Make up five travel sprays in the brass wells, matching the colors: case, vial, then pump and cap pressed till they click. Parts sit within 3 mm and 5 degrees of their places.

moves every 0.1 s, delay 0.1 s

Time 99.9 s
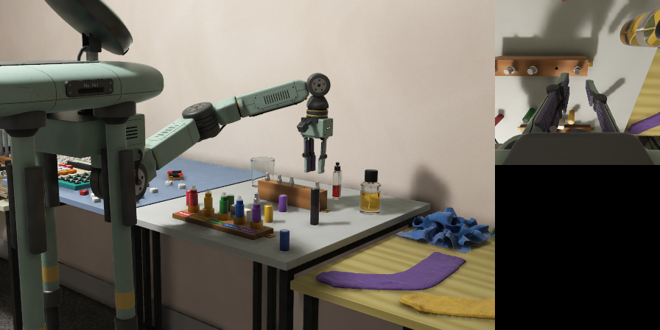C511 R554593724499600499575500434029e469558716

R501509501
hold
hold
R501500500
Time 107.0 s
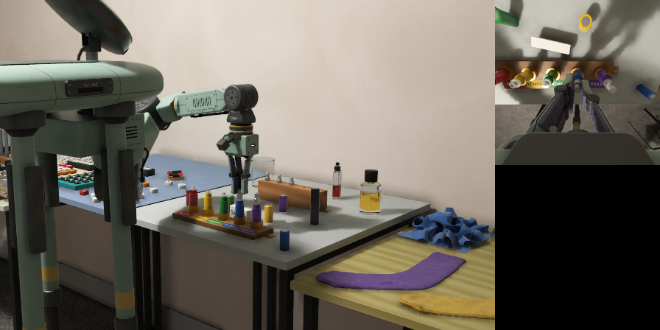C511 R498597673500600499575499434011e429555729

R500518500
R500517500
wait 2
R500508501e498499500
R500500501
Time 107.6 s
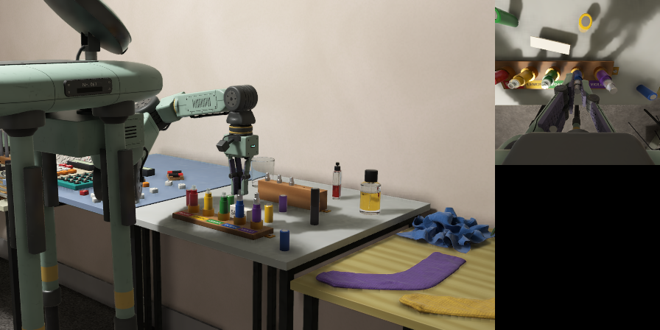C511 R498598673501600500575499434011e429555729

R500498500
hold
hold
hold
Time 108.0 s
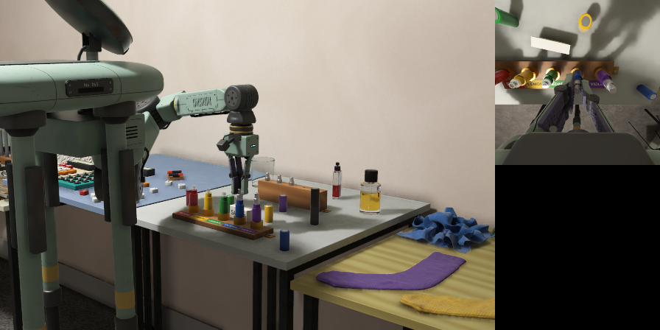C511 R498597673500600500575500434011e429554728

R500500501500500500518
hold
hold
hold
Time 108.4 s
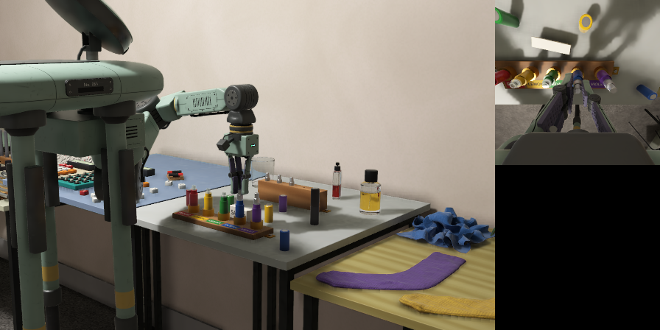C511 R498597674500600500575500434018e428554728

hold
hold
R500499500
R500491500
R501483502
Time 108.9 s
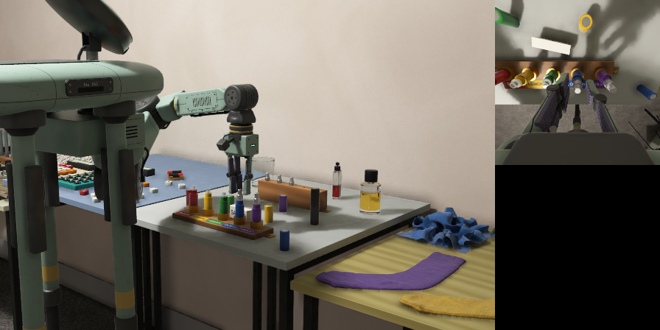C511 R498597674500600500575500434029e428554728

R508483514
R517487528
R524491540
R527495545
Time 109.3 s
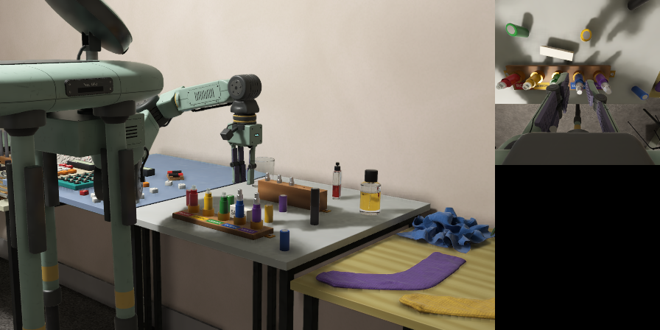C511 R502590680500600500575500434029e429553728

R528498548
R529499549
R530501549
R529501549
